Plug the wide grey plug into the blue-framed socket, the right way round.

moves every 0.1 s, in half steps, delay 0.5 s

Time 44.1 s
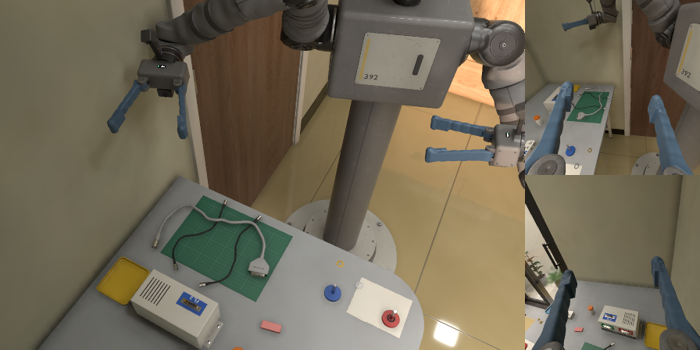C552 R442670405488513402401502512124e515615448 L589690421407520531535524590124e682744438

hold
Re493486516
Re485466541
Re476450566
Re469444581
Re465444588
Re461448596
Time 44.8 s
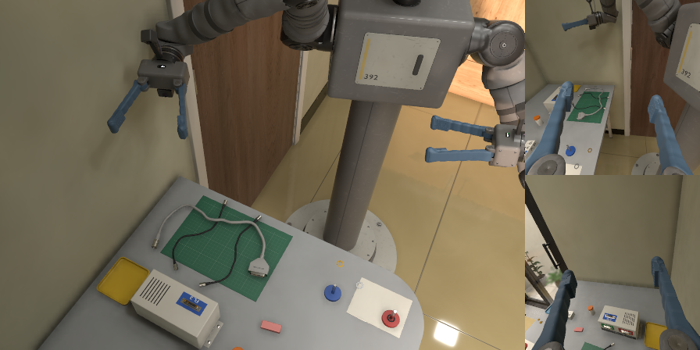C552 R442670405488513402401502512124e515615448 L589690421407520531535524590124e682744438

R500500500501500499460e458454598 L500500500500500500460
R501500501503500500460e466466581 L499502499500500500460
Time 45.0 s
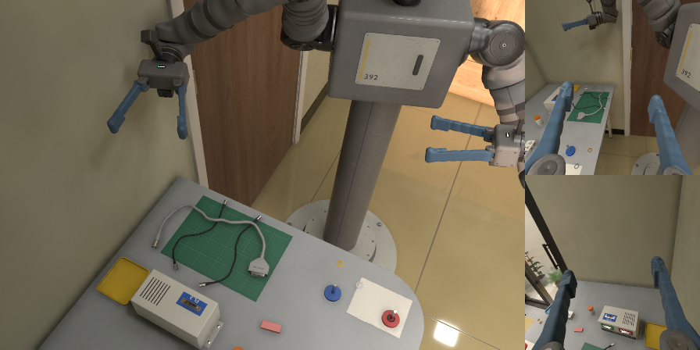C552 R442670405488512401401502512124e514613451 L589690421407520531535524590124e682744438

R503502500503500500460 L496504499501498499474
R510508493504498504460 L480514492503496494500
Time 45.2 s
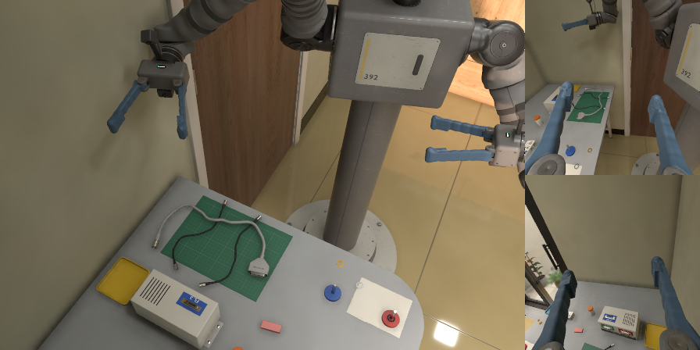C552 R442670405488512401401502512124e510605461 L589690421407520531535524590124e682744438

R518516484509496505460 L460528484508492489500
R533532474514494511460 L436544474512486481500
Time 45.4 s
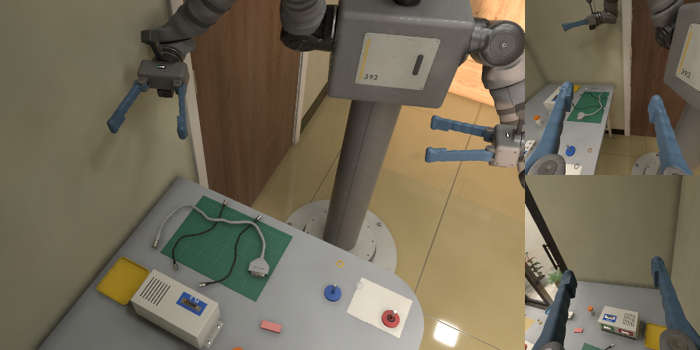C552 R442670405488512401401502512119e509603465 L589690421407520531535524590119e682744438

R550546462522490515500 L416560466516480474500
R561560453527488521500 L402572464521476470500e457496470
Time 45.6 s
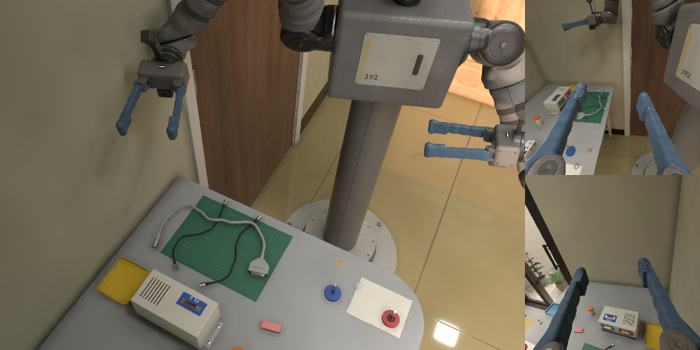C552 R442670405488512401401502512084e505600473 L589690421407520531535524590083e682744438

R567568448533484523464 L393580461522472468500e446496467
R565574449537480528500 L392582463521472467500e438496466
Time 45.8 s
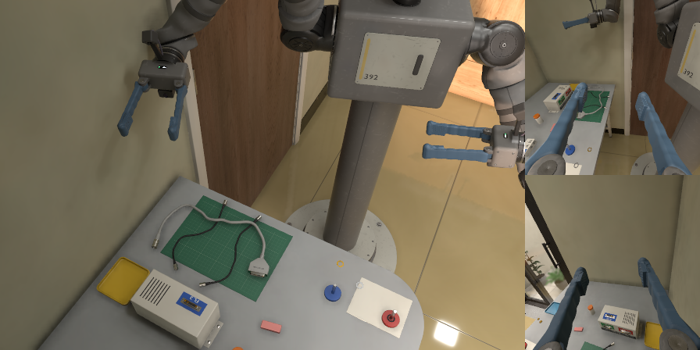C552 R443671404489514402401500512084e505599474 L586692420407522530534521591082e681744437

R563578452537478530500 L392584463521470467500e434494465
R552578461540476533500 L392584466521470467500e429492465
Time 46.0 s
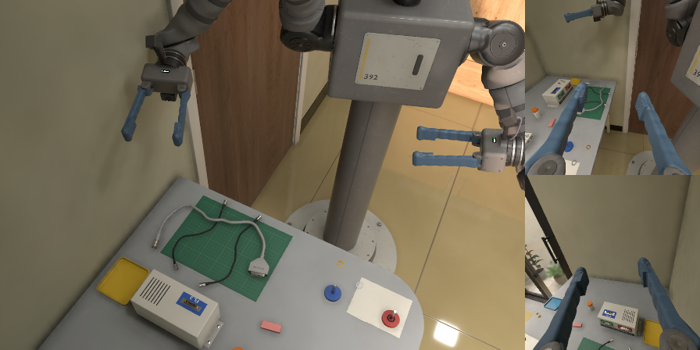C552 R445674402490517402401497510080e507600473 L581695418407525527532517593082e680744437

R543578469539474535500 L393586467522470468500e424492466
R531574480540470536500 L396588467522470468500e420492471
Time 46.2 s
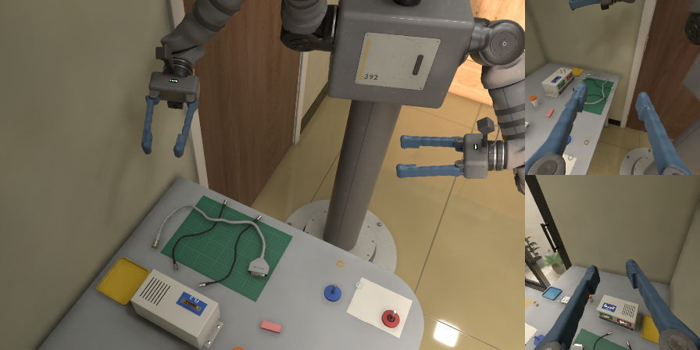C552 R451679398492525403401491506044e512602467 L573702415408532523527508596082e677744434

R521572487539470537500 L396588467521470470500e415492474
R508566494539470537500e539550457 L397592468518468470500e412494479
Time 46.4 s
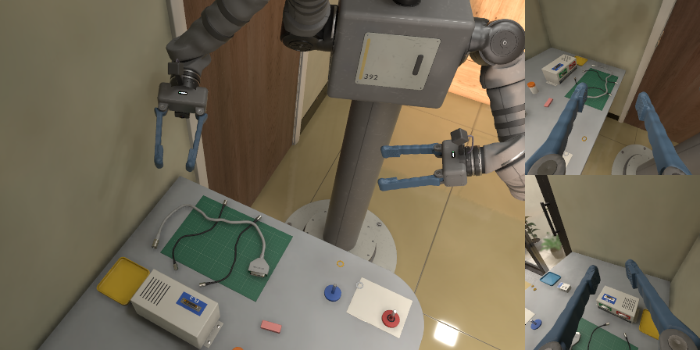C552 R456685393495535406402483498044e519605460 L563709412410540518520500598082e672744432

R501564501538470539500e525534471 L399594472515466470500e413490483
R493560510538468539500e511520483 L400596477511462471500e425478478
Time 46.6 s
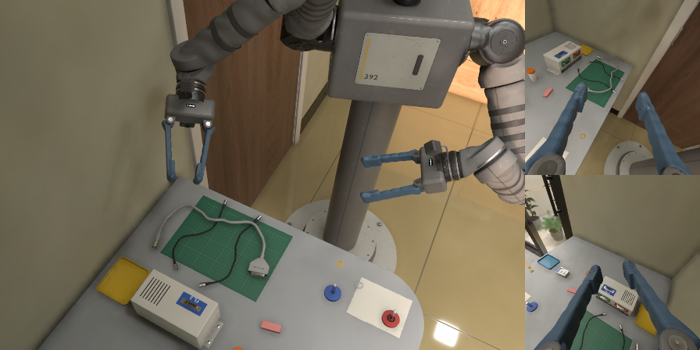C552 R461693389498548412405472486035e529612451 L552718409414549513509490599082e663743427

R488558513536468540500e504512490 L401598479504460473500e434464470
R482556516536468540500e503510491 L405600478497460475500e440452464
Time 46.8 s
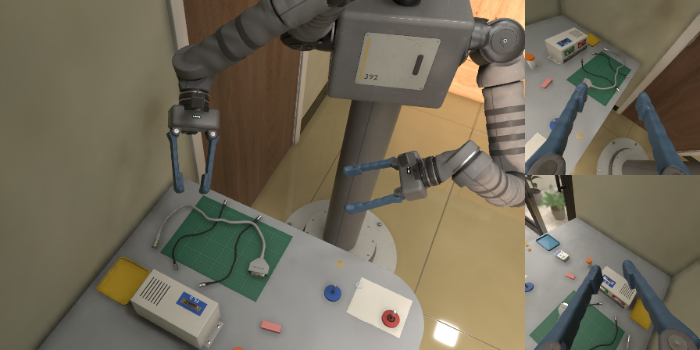C552 R463698388500555417409466477035e531614448 L545723407417554510502485599082e660742426

R478556520535470542500e503510491 L406602477492460476500e433446466
R475554523533470540500e503510491 L410602472488460480500e426446470
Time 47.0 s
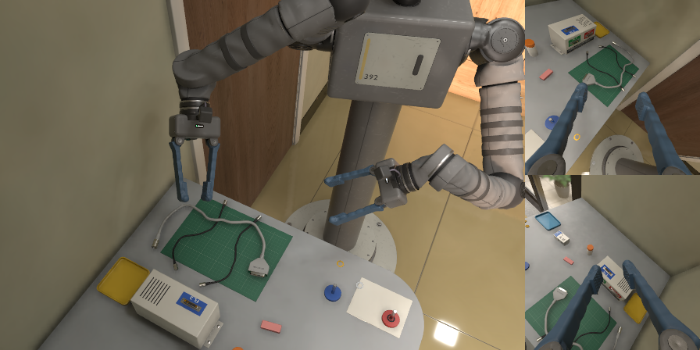C552 R464704387501565424415460465035e535619444 L537731404421561506492480598082e652742424

R474550522532472539500e504510493 L415602471483460483500e419438472
R475542520528474535500e503506494 L424596469480464486500e420424471
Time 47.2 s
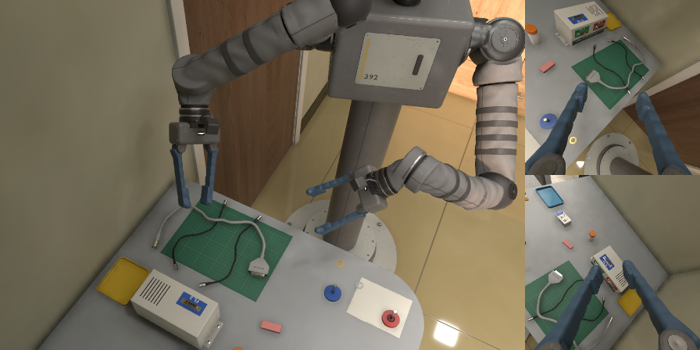C552 R463709388500573431424455453035e536621442 L528739403426567500480478596082e645741423

R481532517523480528500e501502499 L437584470480470489500e423414471
R486520512516486518500 L457562473483480492500e439424477
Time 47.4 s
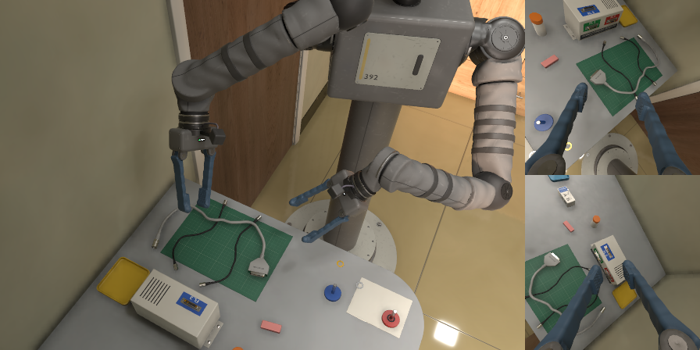C552 R462714390497579439435452441035e536622442 L520748401432573492468481593082e640737420

R493512507509494511500 L476536482490488496500e460448487
L490516490e480470492
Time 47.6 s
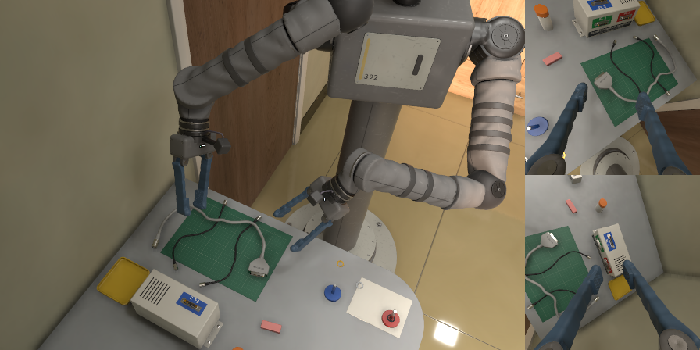C552 R460718392492584447446452431035e536623441 L512756399438576482457486589082e634732417

L496504496497498500500
L499502499
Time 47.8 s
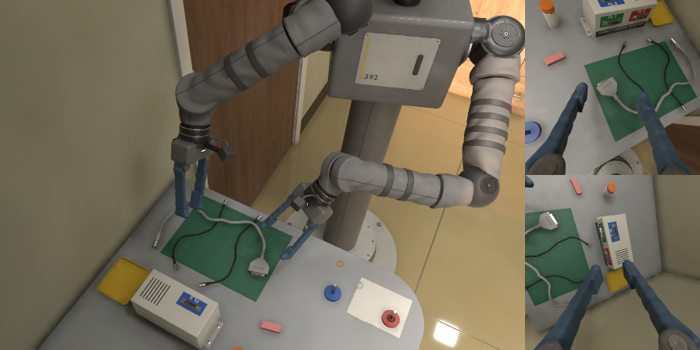C552 R457723394487588454458453422035e536623440 L504766396445577469445495584082e623723414

hold
hold
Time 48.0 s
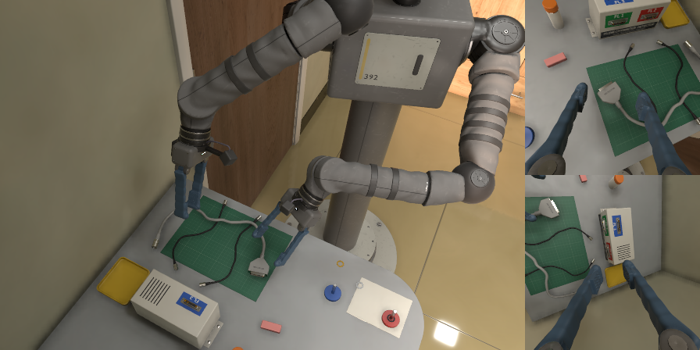C552 R456723394485589457462454420035e536623440 L502770395447577464442499582082e621720413

hold
L499504499
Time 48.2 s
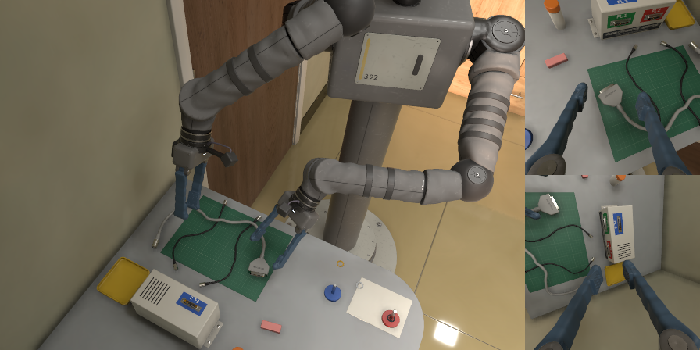C552 R456724395484589457463454419035e537624440 L501771394448577463441499581082e618716412

L497512497e496492499
L490532493500502500500e487486499
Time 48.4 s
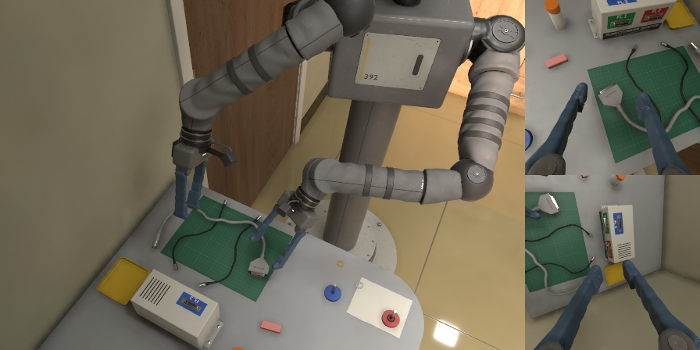C552 R456724395483589457462454419035e537624440 L501771394448576462441500581082e618716412

L484552488500504500500e479484502
L480564483e475502509
L478564485500504500500
L481554488
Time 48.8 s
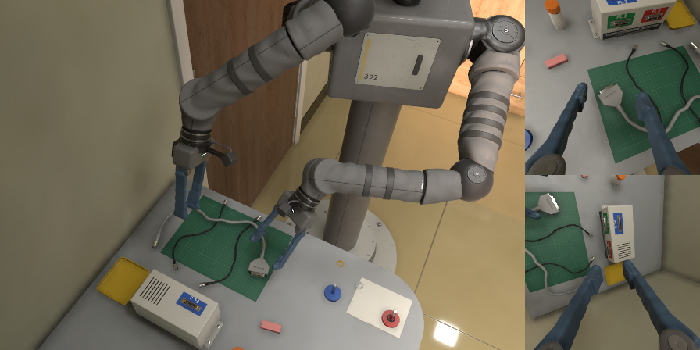C552 R456724395483589457462454419035e537624440 L501771394448576462441500581082e618716412

L487540490
L491524495
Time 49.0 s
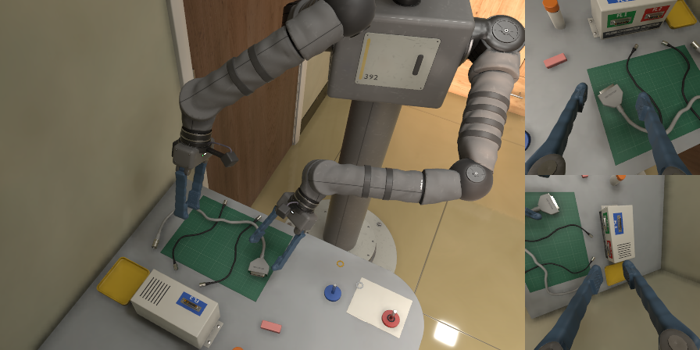C552 R456724395483589457462454419035e537624440 L501773393448576462441500581082e617715412

L496514496
hold
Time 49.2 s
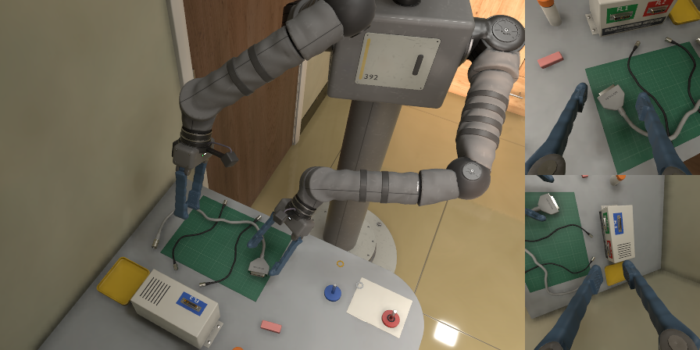C552 R456724395483589457462454419035e537624440 L499778392448576463442500582082e615714413

hold
hold
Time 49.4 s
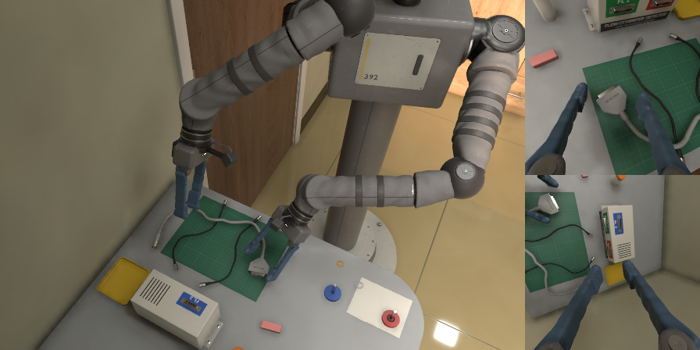C552 R456724395483589457462454419035e537624440 L497784391447577463443500582082e612717415

L500500500500500500460
L500500500500500500460
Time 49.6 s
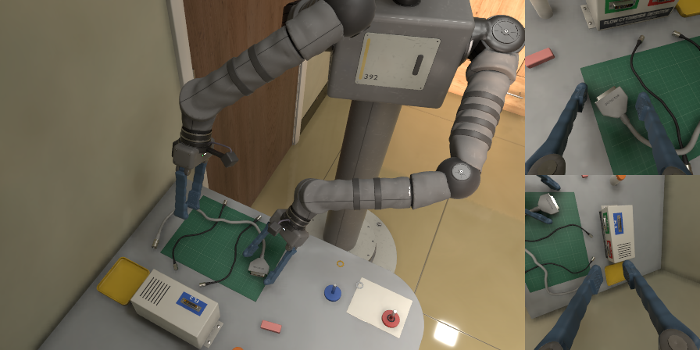C552 R456724395483589457462454419035e537624440 L496786390447577463443500582082e612718415

L500500500500500500460
hold
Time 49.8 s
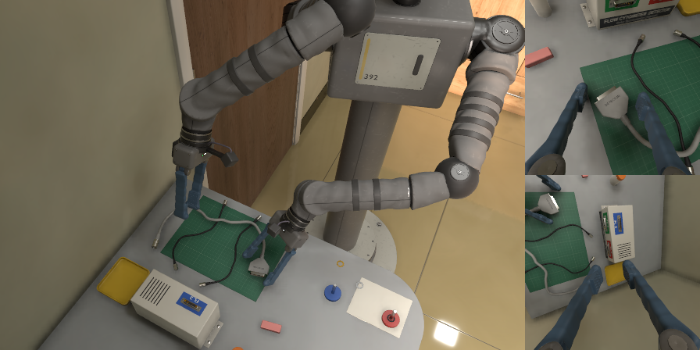C552 R456724395483589457462454419035e537624440 L496787390447577463443500582082e612718416

hold
L500500500500500500472
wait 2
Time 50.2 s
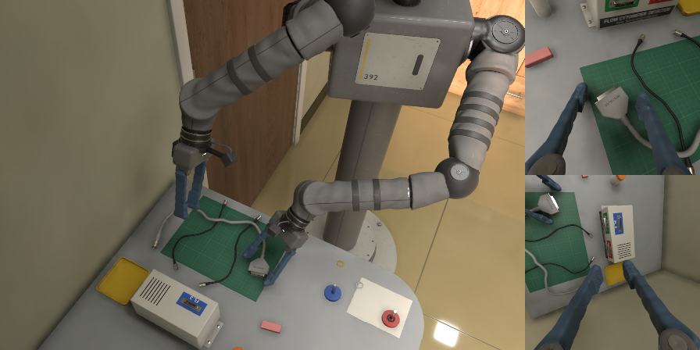C552 R456724395483589457462454419035e537624440 L496787390447577463443500582082e612719416

hold
hold
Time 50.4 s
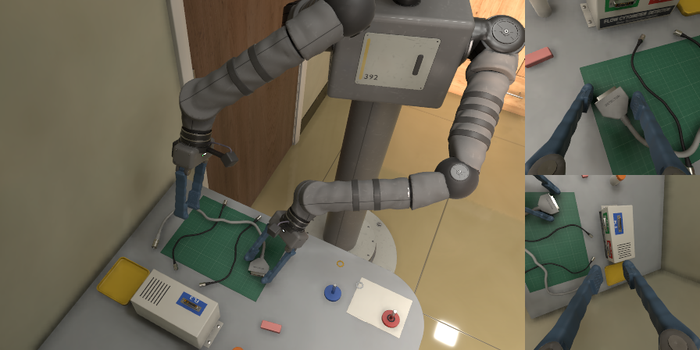C552 R456724395483589457462454419035e537624440 L496787390447577463443500582053e612719416

L500500500
L500494500
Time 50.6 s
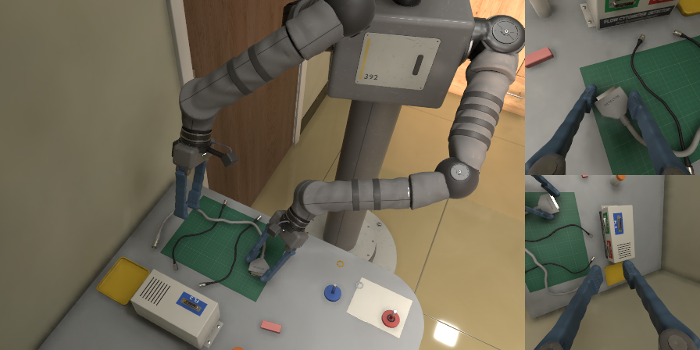C552 R456724395483589457462454419035e537624440 L496787390447577463443500582053e612718416

L500476500
L500454500501500501500
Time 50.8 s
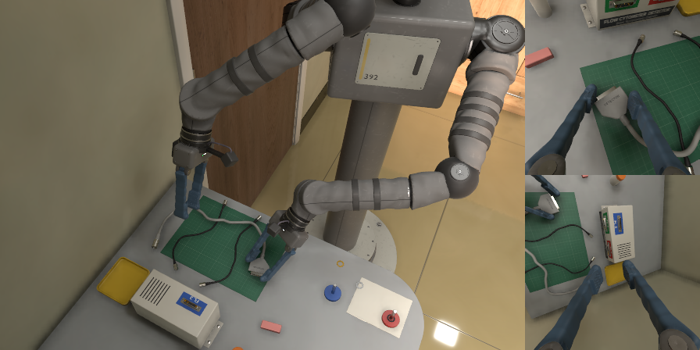C552 R456724395483589457462454419035e537624440 L496787390447577463443500582053e612718416

L497438500506496503500
L493434499513490504500
R500500500500498500500 L484446499524480509500
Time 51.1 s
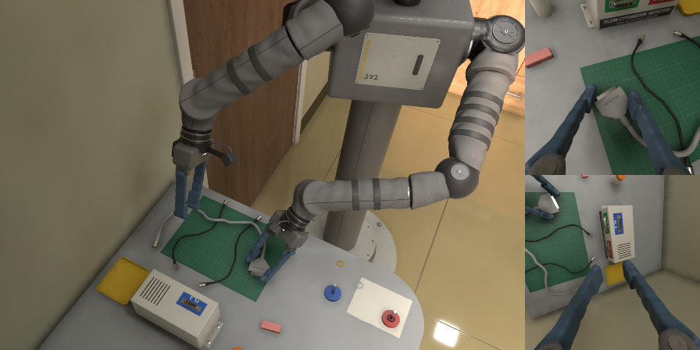C552 R456724395483589457462454419035e537624440 L496787390447577463443501582053e612718416

R501504501499496501500 L477462500531470513500
R509514503494488506500e497496503 L475478501539464518500e479494508
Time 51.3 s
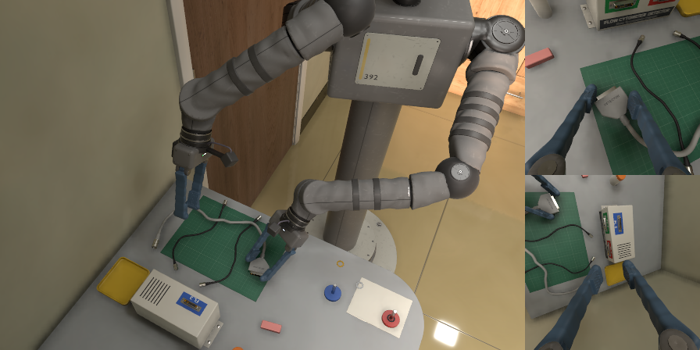C552 R456724395483589457462454419035e537624440 L496786390447576463443500582053e612718415

R516526507489482512500 L472484501540460519500e476494508
R527540512483470517500 L470486499541460520500
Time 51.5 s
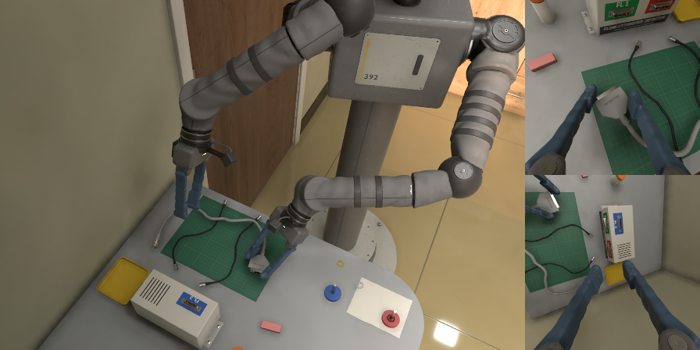C552 R456724395484589457462454419035e537624440 L496781390447576463443499582053e613715414

R533550518479462524500 L470486499541460520500
R539556520478456529500 L470486499543460522500
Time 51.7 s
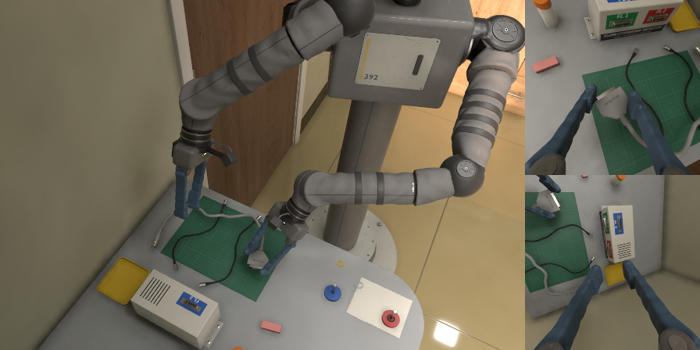C552 R456724395484589457463454419035e537624440 L495775390447577465439494579053e612713413

R540556522478454532500 L470488499544460520500
R540552522479454533500 L470488499543460519500
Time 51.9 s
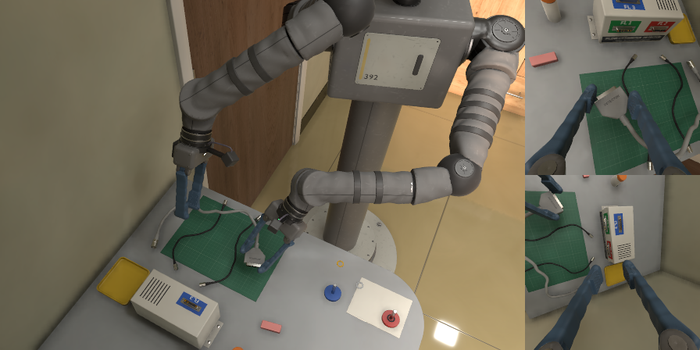C552 R457725395484588456465453419035e537624440 L493773390447579469432483571053e610713414

R542548523482452533500 L469488501543460519500e478508515
R543546525485450533500 L472486501541460520500e482500510
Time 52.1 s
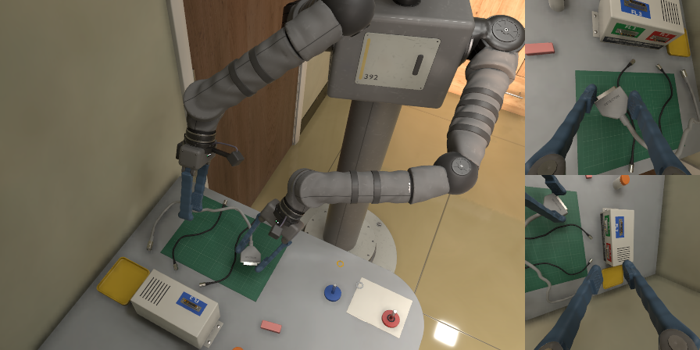C552 R459728395483586451473448419035e537624440 L490772390446579472425471560053e608712415

R544544526487450534500 L472486498541460520500
R544542526488450533500 L473486499537464519500
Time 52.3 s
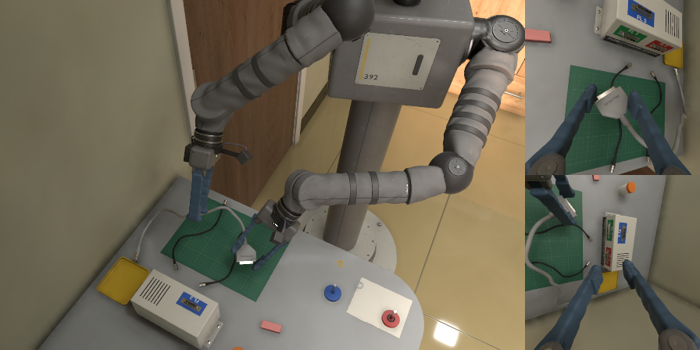C552 R462733397483581444487442420035e537626438 L488771390445580475421460546053e606714416

R544538526491452530500 L477490500530470515500
R540532522493458527500 L486492500520480511500
